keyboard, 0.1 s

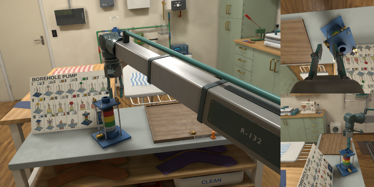R -134 359 989, 0 100 0, -100 0 -5, 31. Camera 581, -3 35 94, 100 8 0

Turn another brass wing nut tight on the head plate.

-
